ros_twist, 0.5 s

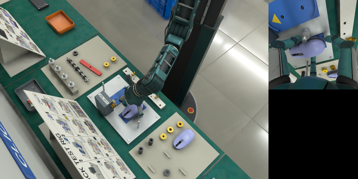R 373 -31 31, -4 2 -100, -41 91 4, 78, tips 0 -47 152, 40 23 152, -42 24 152. Base. Camera 819 212 1051, -44 -25 -86, -54 84 3

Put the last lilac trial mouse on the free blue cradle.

twist: {linear: {x: -0.001, y: 0.033, z: 0.087}, angular: {x: 0.00, y: 0.01, z: -0.01}}
gripper: {position: 0.079}
thumb: {thumb_x: 0.000, thumb_y: 0.000, thumb_z: 0.000}
index: {index_x: 0.002, index_y: 0.001, index_z: 0.001}
middle: {middle_x: 0.000, middle_y: 0.000, middle_z: 0.000}
cmd_vel: {linear: {x: 0.000, y: 0.000}, angular: {z: 0.000}}
